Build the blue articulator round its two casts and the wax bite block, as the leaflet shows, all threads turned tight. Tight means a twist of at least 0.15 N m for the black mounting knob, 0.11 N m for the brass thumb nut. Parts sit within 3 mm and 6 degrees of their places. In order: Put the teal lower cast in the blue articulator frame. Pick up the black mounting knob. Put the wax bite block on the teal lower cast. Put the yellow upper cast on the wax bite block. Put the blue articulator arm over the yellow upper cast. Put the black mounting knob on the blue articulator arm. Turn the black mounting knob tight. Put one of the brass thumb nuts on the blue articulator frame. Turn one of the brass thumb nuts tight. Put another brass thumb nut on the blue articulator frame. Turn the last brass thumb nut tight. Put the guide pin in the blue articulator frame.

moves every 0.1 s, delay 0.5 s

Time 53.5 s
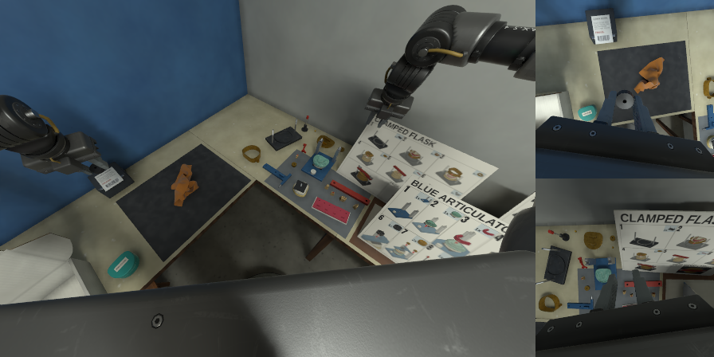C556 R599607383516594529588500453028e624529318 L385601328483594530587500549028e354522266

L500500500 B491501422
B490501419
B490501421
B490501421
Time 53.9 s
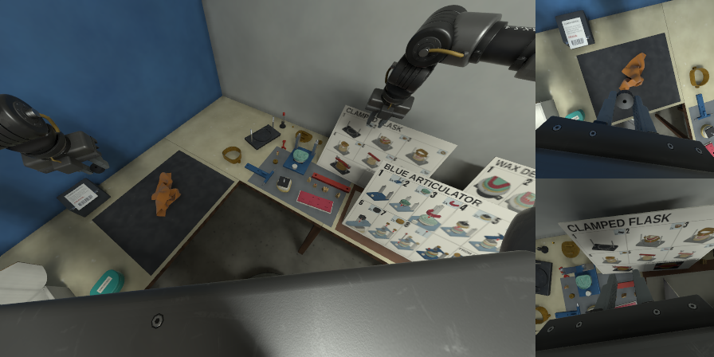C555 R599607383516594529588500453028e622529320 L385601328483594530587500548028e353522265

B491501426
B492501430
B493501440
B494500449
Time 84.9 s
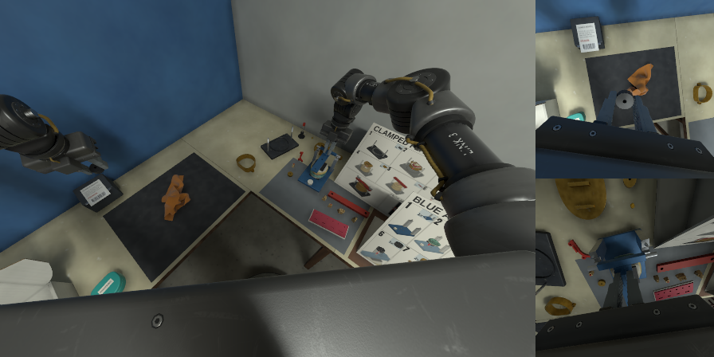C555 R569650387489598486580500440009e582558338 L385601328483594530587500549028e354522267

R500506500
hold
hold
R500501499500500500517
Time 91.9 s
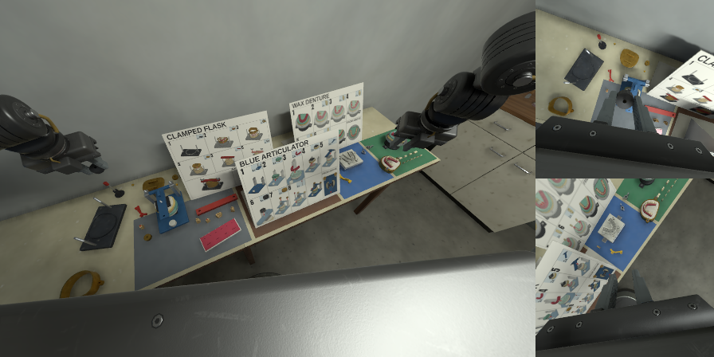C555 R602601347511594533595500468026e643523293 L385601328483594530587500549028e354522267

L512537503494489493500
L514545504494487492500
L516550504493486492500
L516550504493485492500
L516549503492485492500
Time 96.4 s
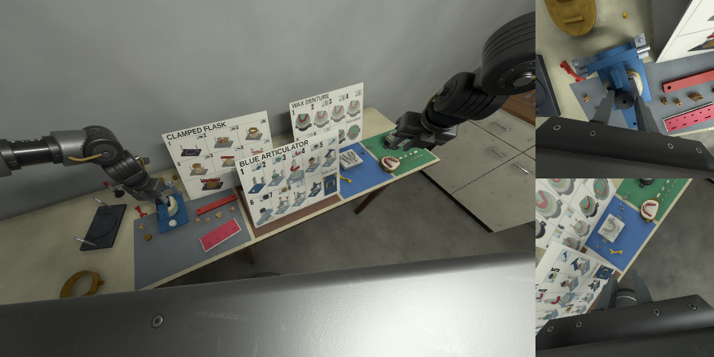C555 R602601347511594533595500468026e643522293 L399657332500600500600500501035e364555294

L500501500500451500500
L500499500500469500500
L500500500499486500500
hold
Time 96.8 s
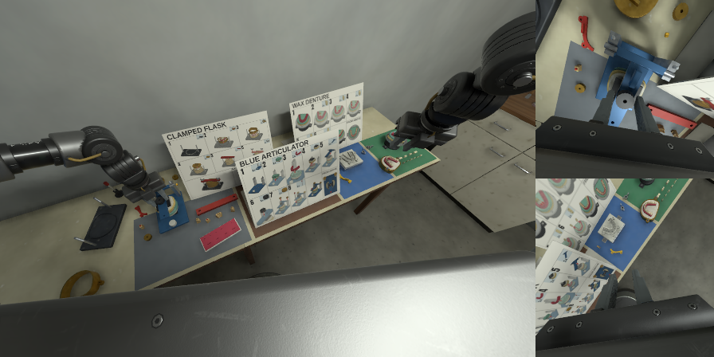C555 R602601347511594533595500468026e643522293 L399657331500600500575500567035e363558292

L501500500500500500488
hold
hold
hold
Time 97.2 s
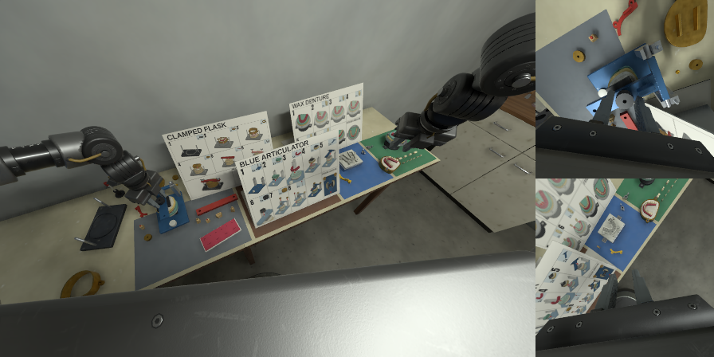C555 R602601347511594533595500468026e643523293 L399657331500600500522500598035e363560291

L500500500500502500500
L500501500500508500493
L500502500500518500504
L500502500500535500500e501495502
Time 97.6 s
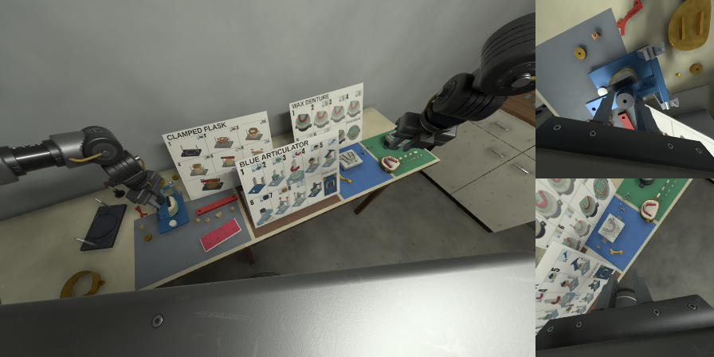C555 R602601347511594533595500468026e643523293 L399657331500600500519500598029e363561291

L500502500500550500500
L500502500500559500500
L500502500501561500500e501493502
L500502500501561499500
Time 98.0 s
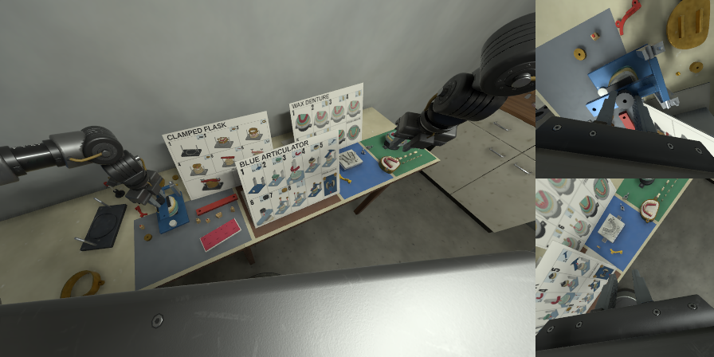C555 R602601347511594533595500468026e643523293 L399657331500600500523500597029e363560292

L500502500500561500500
L500502500500561500500
L500502500500557500510e503492504
L500502500500537499507
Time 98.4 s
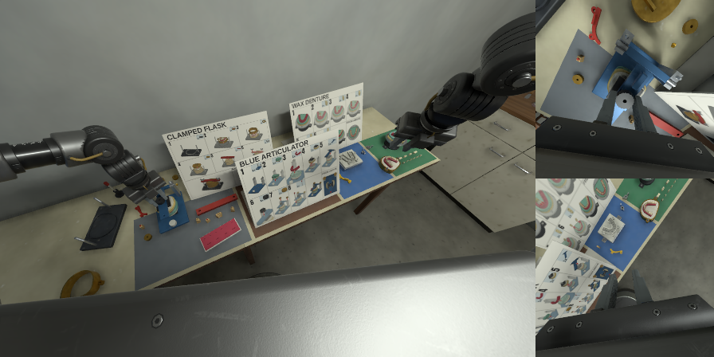C555 R602601347511594533595500468026e643523293 L399657332500600499574500567029e364558293

L500502500500516500500
hold
L500500500500497500500
L500499499500480500500
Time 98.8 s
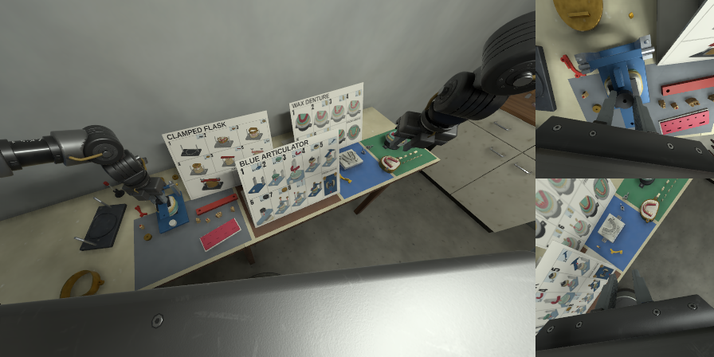C555 R602600347511594533595500468026e643522293 L399657332500600500599500490029e364555294

L500499499500461500500
L500499500500450500500
L500499500500448500500
L500499500500448500500e498505497
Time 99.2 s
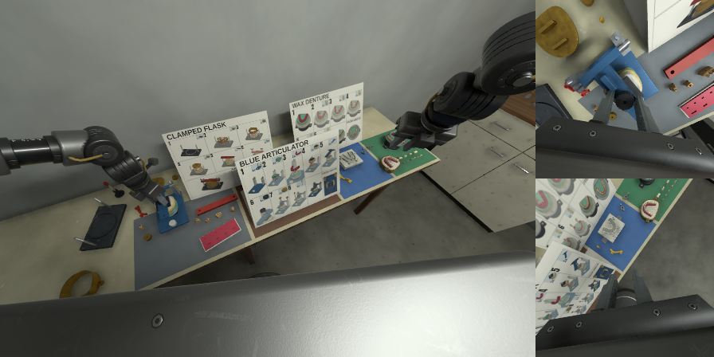C555 R602601347511594533595500468026e643522293 L399658331500600500591500458036e365554294

L500500500500448500500
L500500500500448500500
L500500500500448500500e498504497
L500499500500447500500
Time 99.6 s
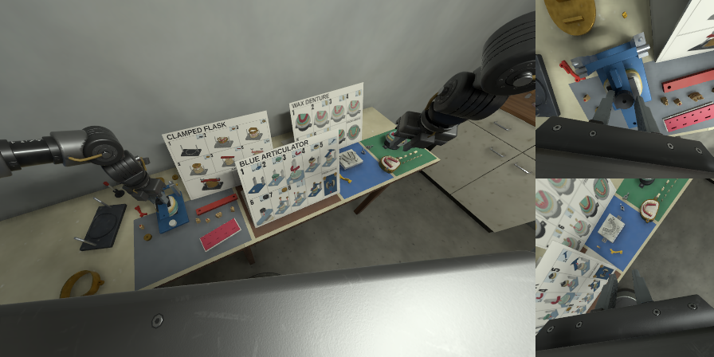C555 R602600347511594533595500468026e643522293 L399657331500600500600500500036e364556294

L500499500500451500500
L500500500500468500500
hold
hold
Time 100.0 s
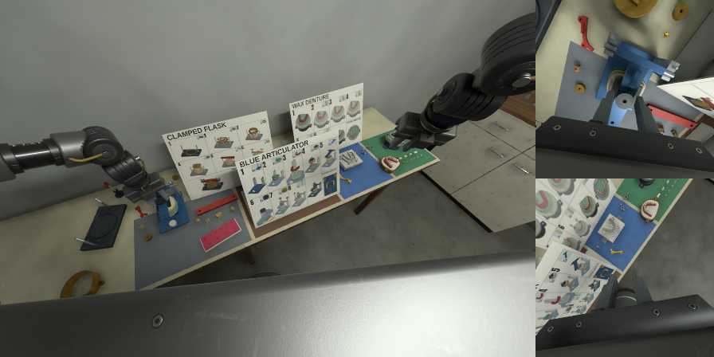C555 R602601347511594533595500468026e643523293 L399657331500600500575500566036e364559292

L500500500500500500488
hold
hold
hold
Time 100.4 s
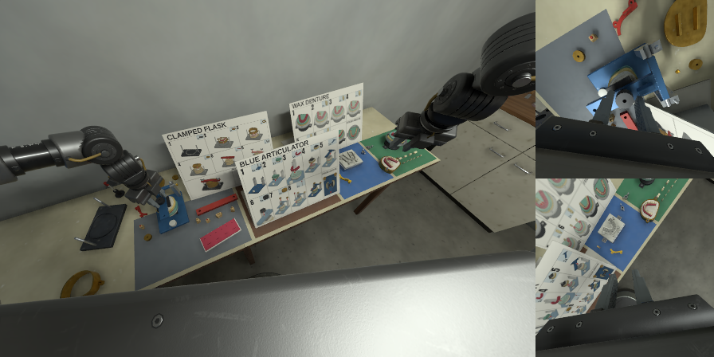C555 R602601347511594533595500468026e643523293 L399657331500600500522500598036e363560291

hold
L500499500500500500494
hold
hold
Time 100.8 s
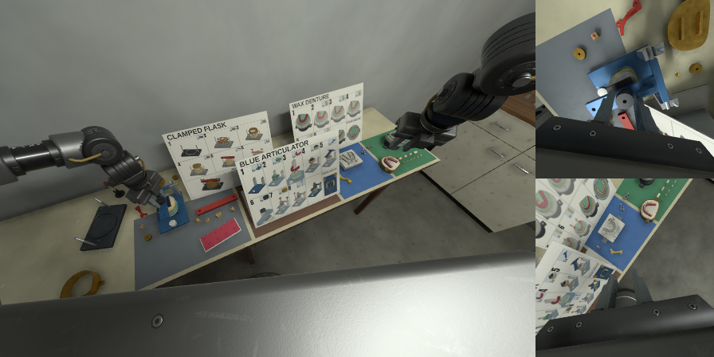C555 R602601347511594533595500468026e643523293 L399657331500600500519500598029e363560291

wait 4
L501500500500508500500
L501500500500519500500
L500501499500536500500e501494502
L500501499500550500500
L500501499500558500500
L500501499500560500500
L500501499500560500500e503492505
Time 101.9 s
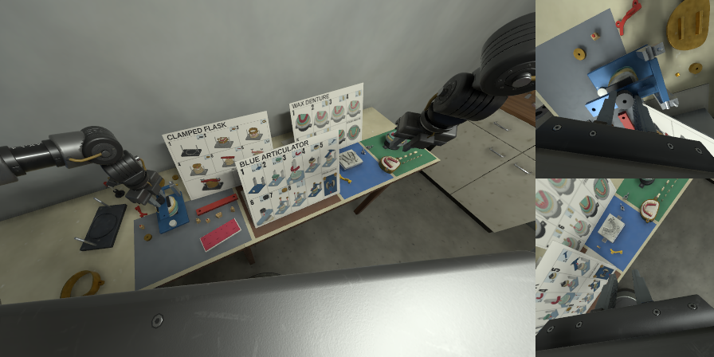C555 R602601347511594533595500468026e643523293 L399657331500600500522500597028e363560291

L500501499500560500500
L500501499500560500500
L500501499500557500510
L499501499500537500507
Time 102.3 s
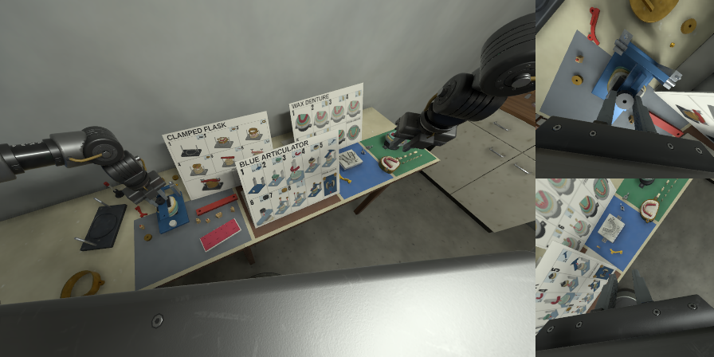C555 R602601347511594533595500468026e643523293 L399658332500600500575500566028e364558292

L499501499500516500500
hold
L500500500500497500500
L501499501500479500500
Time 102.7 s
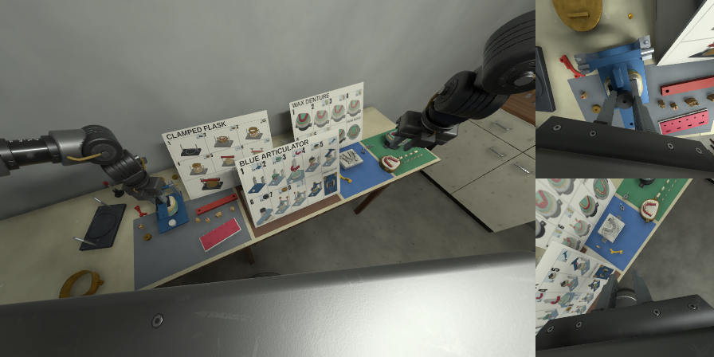C555 R602600347511594533595500468026e643522293 L399657332500600500599500490028e364554294

L501499501500461500500
L500499500500450500500e500503500
L499499499499448500500
L500499500500448500500
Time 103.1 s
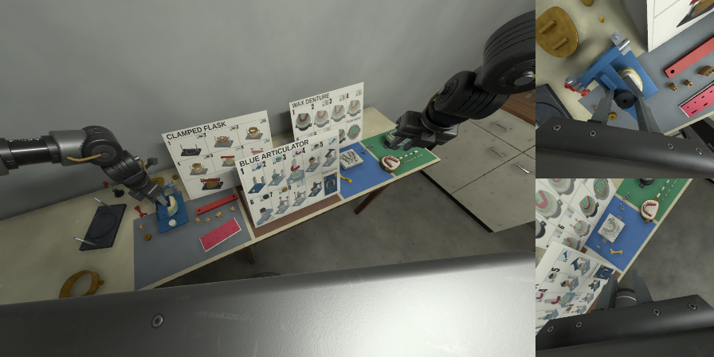C555 R602600347511594533595500468026e643522293 L399657331500600500590500457038e365554294

L500500500500448500500
L500499500500448500500
L500499500500448500500
L500500500500447500500e500503500
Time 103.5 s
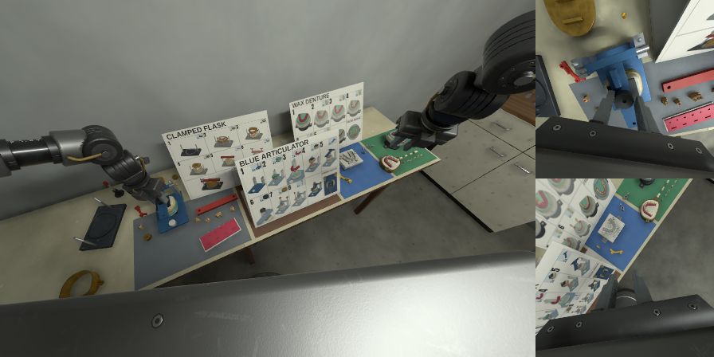C555 R602600347511594533595500468026e643522293 L399657331500600500600500500035e364555293

L500500500500451500500
L500499500500468500500
hold
L500500500
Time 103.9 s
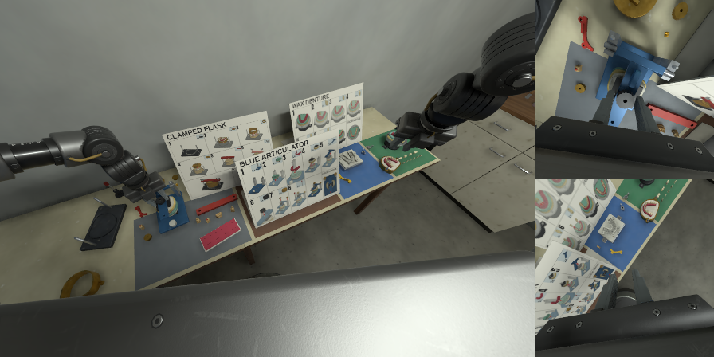C555 R602601347511594533595500468026e643523293 L399657331500600500575500566035e364558292

L500500500500500500488
hold
hold
hold
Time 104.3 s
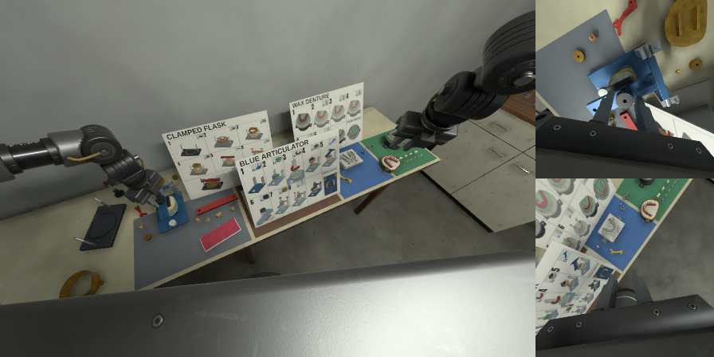C555 R602600347511594533595500468026e643522293 L399656331500600500522500598035e363559292

L500500500500501500500
L500501500500508500494
L500502500500518500500
L500502500500535500500
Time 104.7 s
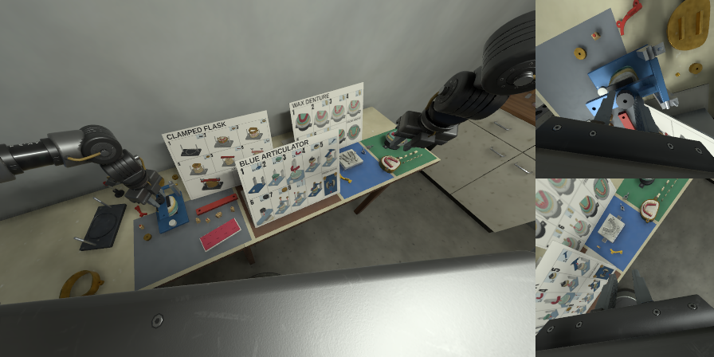C555 R602600347511594533595500468026e643522293 L399656331500600500519500598029e363559292

L500502500500550500500
L500502500500559500500e502493503
L500502500500560500500
L500502499500561500500
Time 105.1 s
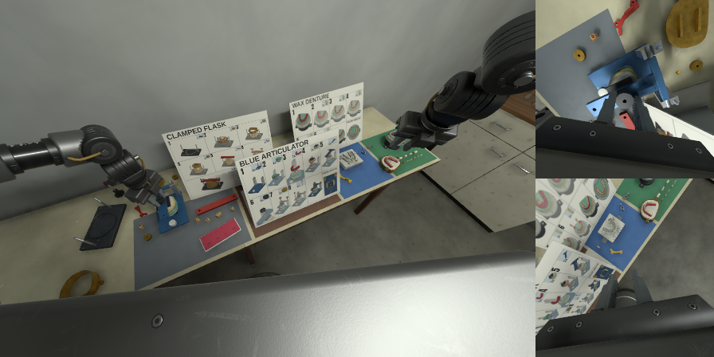C555 R602600347511594533595500468026e643522293 L399656332500600500526500597028e363559292

L500502499500560500500
L500502499500561499500e502493503
L500502499500558499510
L500502499500538500507
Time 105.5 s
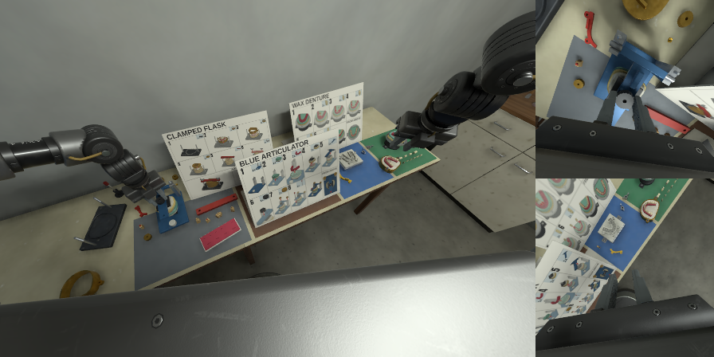C555 R602600347511594533595500468026e643522293 L399657332500600499581500559028e364558293

hold
L500500501500503500500
L500500500500497500500
L500499500500480500500
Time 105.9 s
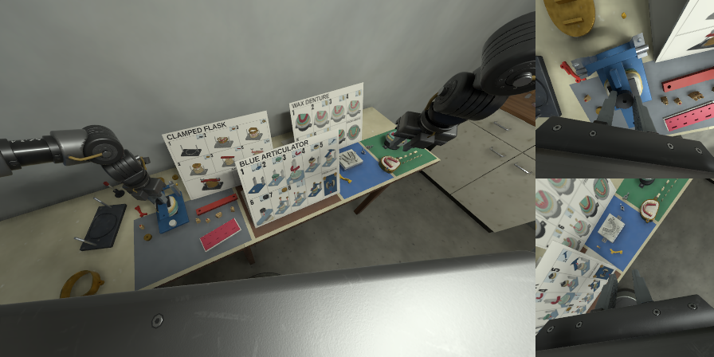C555 R602601347511594533595500468026e643522293 L399657332500600500598500480028e365555294

L500499499500461500500
L499499500500450500500
L499500499500448500500e497504496
L500499500500448500500
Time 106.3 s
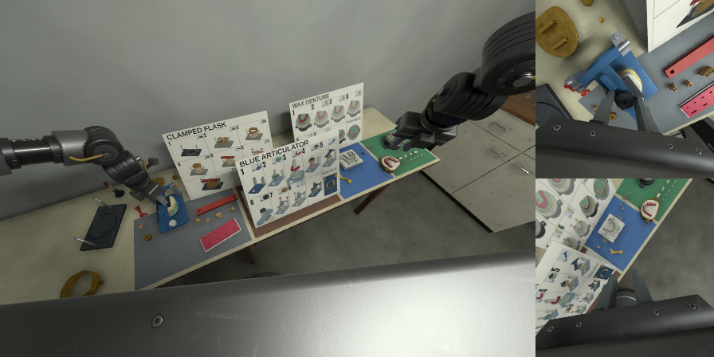C555 R602601347511594533595500468026e643522293 L400657331500600500591500458035e365554294

L500499500500447500500
L500499500500448500500
L500500500500448500500e498504497
L500500500500448500500
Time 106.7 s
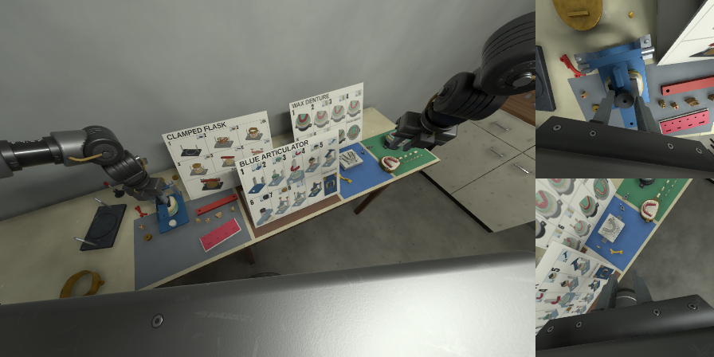C555 R602601347511594533595500468026e643522293 L399657331500600500600500509035e364556293

L500500500500451500500
L500500500500468500500
L500500500500486500500
hold
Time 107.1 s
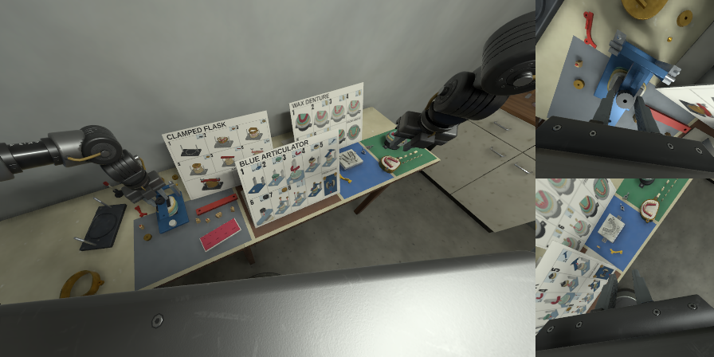C555 R602600347511594533595500468026e643522293 L399657331500600500569500573035e363558292

L500500499500500500488
hold
hold
hold
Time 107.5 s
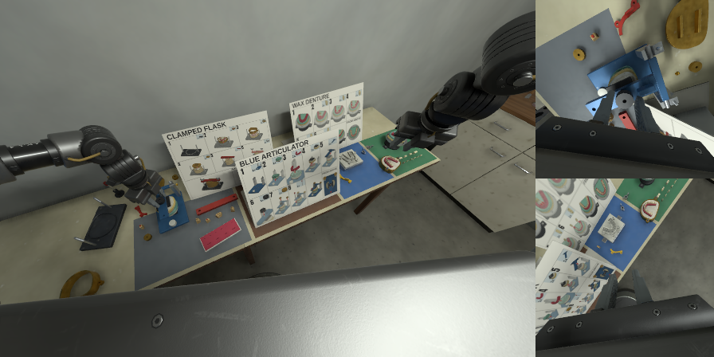C555 R602600347511594533595500468026e643522293 L399657332500600500520500598035e363560291

L500500500
hold
L500500500500500500494
hold
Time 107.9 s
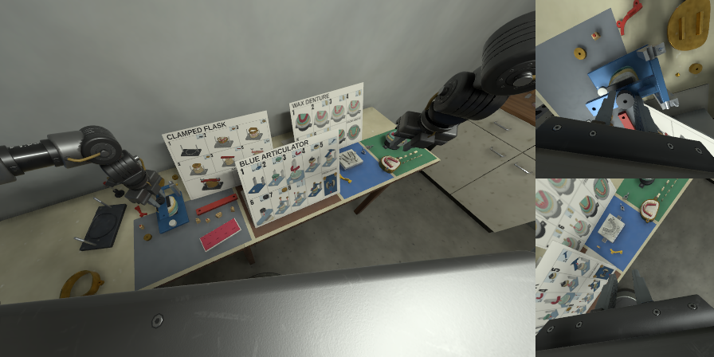C555 R602600347511594533595500468026e643522293 L399657331500600500519500598029e363560291

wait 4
L500501500
hold
hold
L500502500500508500500
L500503500500519500500
L500503500500536500500e502496503
L500503500500550500500
L500503500500559500500
L500503499500560500500e502494503
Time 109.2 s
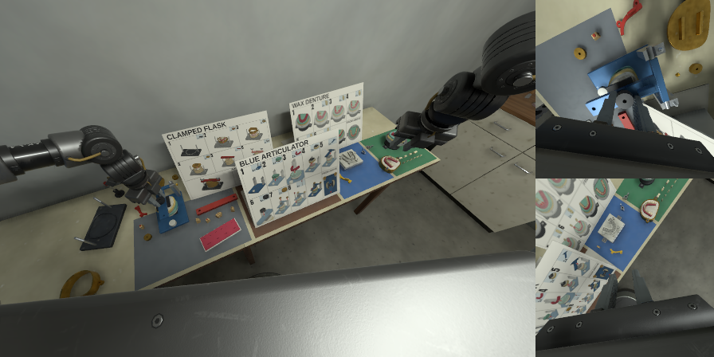C555 R602600347511594533595500468026e643522293 L399657331500600500520500598029e363560292

L500503499500561500500
L500503499500561500500
L500503499500561500500
L500503499500558500510e503493504
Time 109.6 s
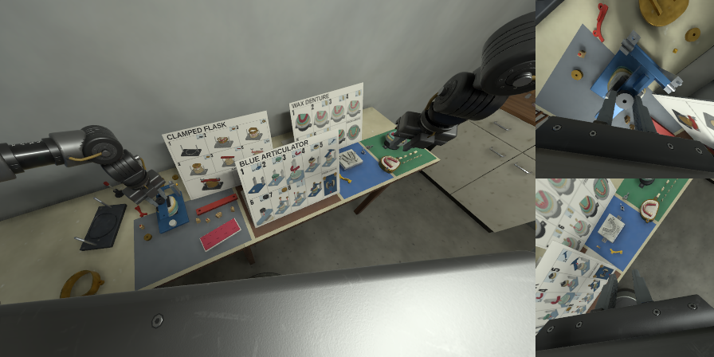C555 R602601347511594533595500468026e643522293 L399657332500600500567500575029e363558293

L500503499500539500507
hold
hold
L499499500500497500500
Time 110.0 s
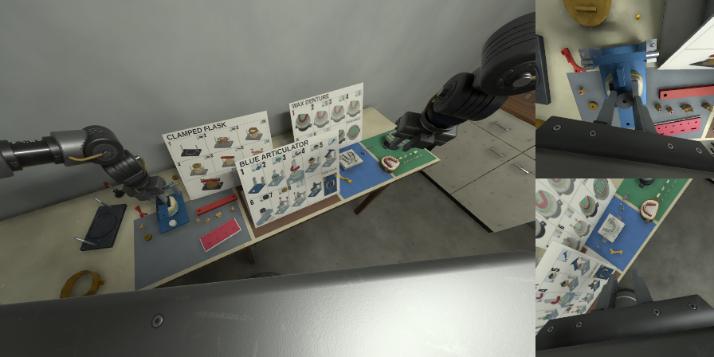C555 R602601347511594533595500468026e643523293 L399657332500600500600500501029e364556294

L500499500500480500500
L500499500500461500500
L500499500500450500500
L499500500500448500500
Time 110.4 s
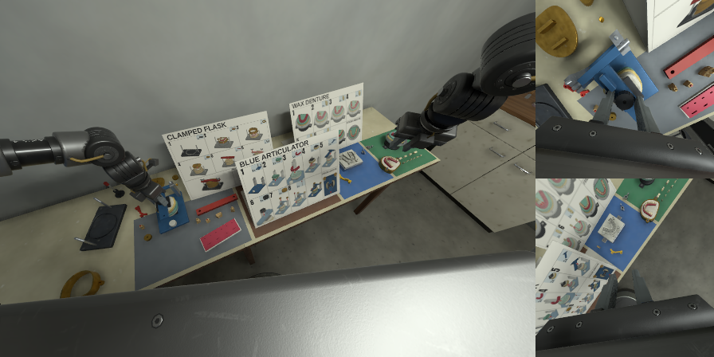C556 R602601347511594533595500468026e643523293 L400658331500600500591500458036e365554294

L500500500500447500500e499503499
L500500500500448500500
L500498500500448500500
L500499500500447500500
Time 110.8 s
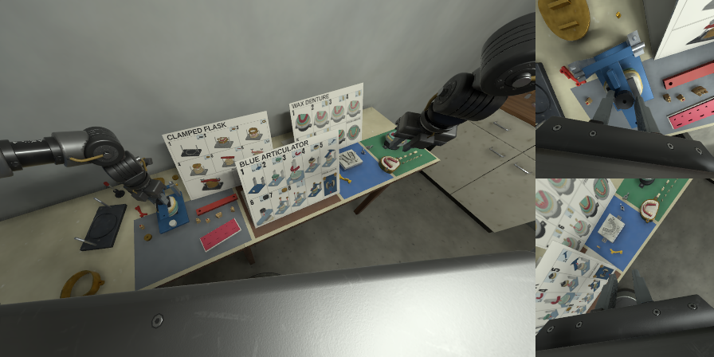C555 R602601347511594533595500468026e643523293 L399658331500600500600500491036e365555294

L500500500500448500500
L500500500500451500500
L500500500500468500500
hold
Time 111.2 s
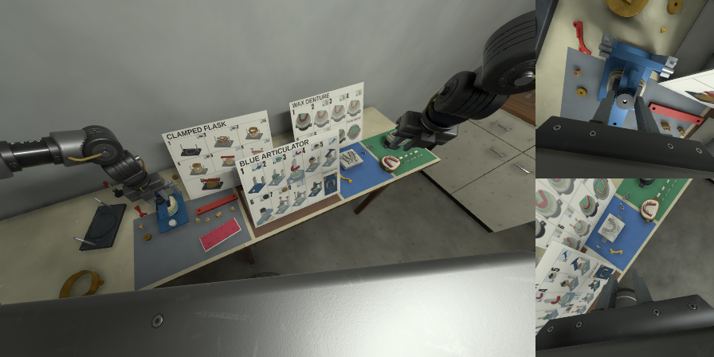C555 R602600347511594533595500468026e643522293 L399657331500600500581500559036e364556293

hold
L500500500500500500488
hold
hold
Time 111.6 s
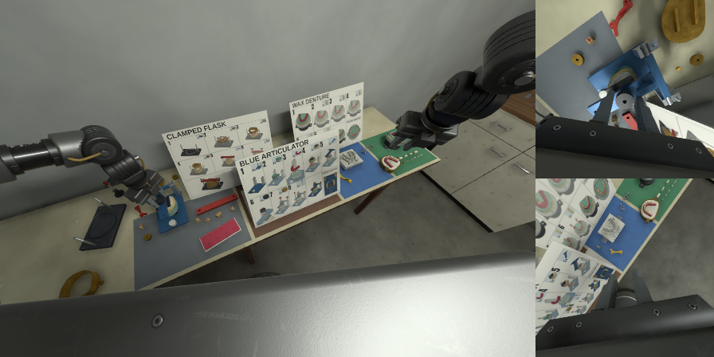C555 R602600347511594533595500468026e643522293 L399657332500600500524500597036e363559292

hold
L500500500500502500500
L500501500500508500493e502496503
L500502500500518500504
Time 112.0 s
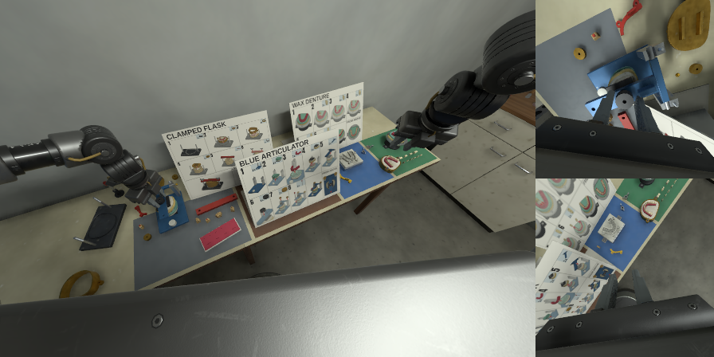C555 R602600347511594533595500468026e643522293 L399657331500600500519500598034e363560291

L500502499500535500500
L500502499500550500500
L500502499500559500500
L500502499499560500500e502493503
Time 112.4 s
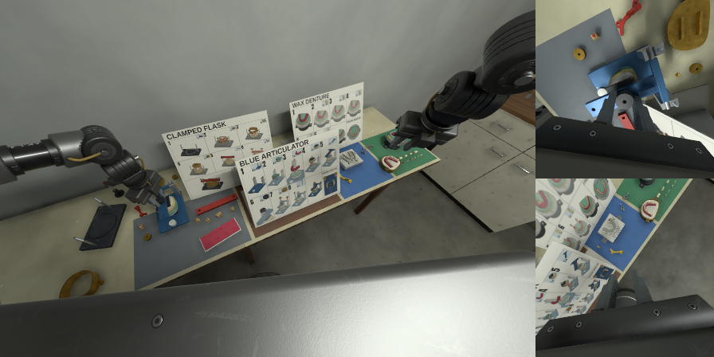C555 R602600347511594533595500468026e643522293 L399657332500600500521500598029e363560291

L500502499500561500500
L500502499500561500500
L500502499500561500500e503493504
L500502499500557500510
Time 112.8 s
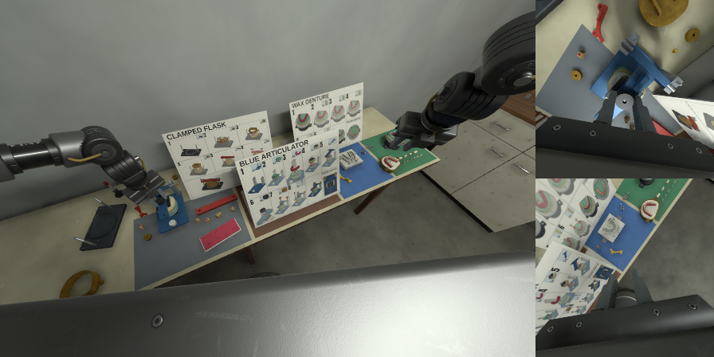C555 R602600347511594533595500468026e643522293 L399657332500600500567500574029e363558292

L499502499500538500507
hold
L500500500500503500500
L500499500500497500500
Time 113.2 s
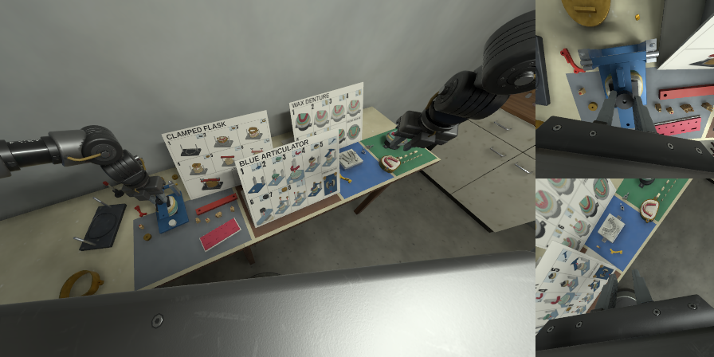C555 R602600347511594533595500468026e643522293 L399657332500600500600500501029e364556293

L500499500500480500500
L500499500500461500500
L500500500500450500500
L500500500500448500500e500503500
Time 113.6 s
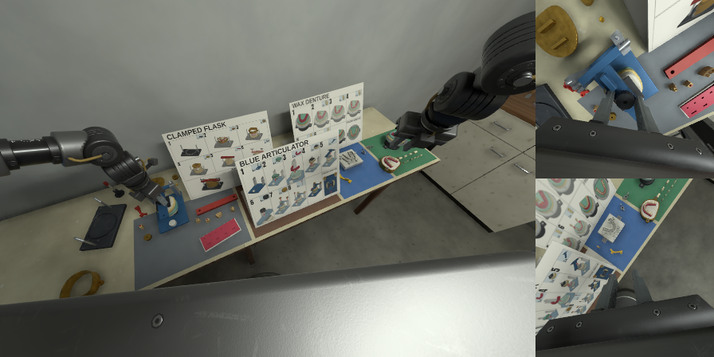C555 R602600347511594533595500468026e643522293 L399658331500600500591500458036e365554294

L500500500499448500500
L500499500500448500500
L500499500500448500500
L500499499500448500500
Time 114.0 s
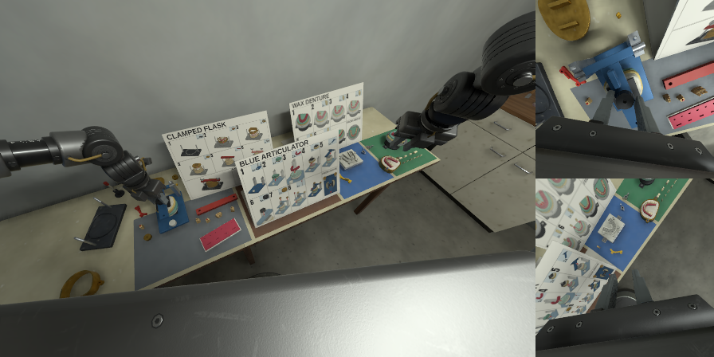C555 R602600347511594533595500468026e643522293 L399657331501600500600499491036e364555293

L500500500500448500500
L500500500499451500500
L500500500500467500500e501502501
hold
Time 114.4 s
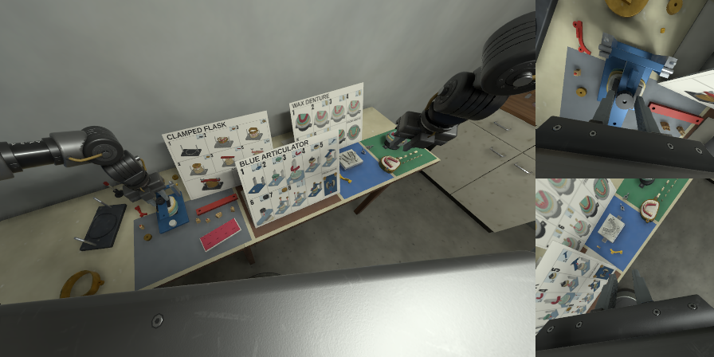C555 R602601347511594533595500468026e643522293 L399657331500600500580500559036e364557293

L500500500500498500500
L500500500500500500488
hold
hold
